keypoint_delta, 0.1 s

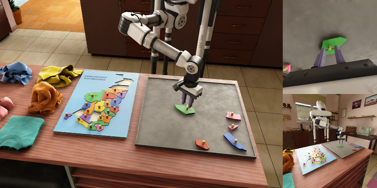R 228 790 878, -1 100 0, -69 0 72, 28. Base. Camera 1631, 0 64 77, 100 -1 0

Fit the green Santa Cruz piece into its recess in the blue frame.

R505503502501500500501500500 B500500500
